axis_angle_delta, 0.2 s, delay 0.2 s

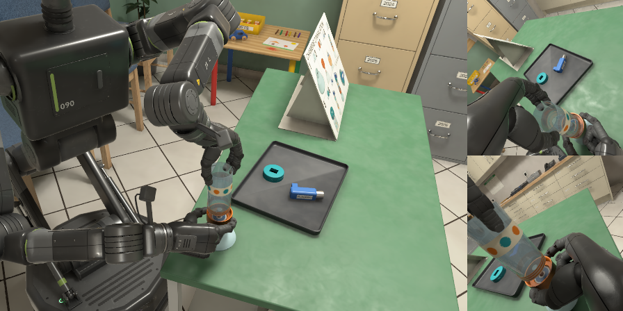R 543 66 76, -33 88 -34, 94 35 0, 34, tips 16 14 124, 16 80 126, 6 45 63, -10 42 56, -22 41 51. L 537 70 196, 0 0 -100, 3 -100 0, 43, tips 15 -16 125, 24 -75 125, 6 -74 125, -10 -43 56, -22 -42 51. Base. Camera 986 -378 729, -54 58 -61, 70 71 6

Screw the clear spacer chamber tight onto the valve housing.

right position: 0.0 0.0 0.0; rotation: -1.00 0.05 0.05 0.1; gripper: 1.9; thumb: 0.0 2.3 -0.4; index: 0.1 -2.4 -0.4; middle: 0.0 0.0 0.0; ring: -0.1 0.0 0.1; little: 0.0 0.0 0.1
left position: 0.1 0.2 -0.4; rotation: -0.58 0.81 0.01 0.7; gripper: 2.8; thumb: 0.3 -2.3 -0.5; index: -0.2 1.2 -0.2; middle: 0.0 1.2 -0.3; ring: 0.0 0.0 0.0; little: 0.0 0.0 0.0
base: 0.0 0.0 0.0
